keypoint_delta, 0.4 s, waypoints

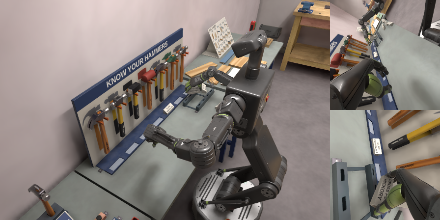R 197 1085 1600, -6 92 39, -99 0 -16, 96, tips 14 -9 124, 21 104 125, 4 101 125, -13 98 121, -27 95 107. L -64 986 954, -29 94 18, -53 0 -85, 29, tips 15 -25 124, 24 -69 125, 6 -69 125, -9 -40 66, -21 -39 59. Base. Camera 1186, -1 62 78, 100 2 0

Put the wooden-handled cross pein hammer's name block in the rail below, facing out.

R459509501423502524491500437t503530504i499483504m500488500r500500500l499503499 L500500500502500504497500496t500501500m500500500r500500500l500500500 B500500500
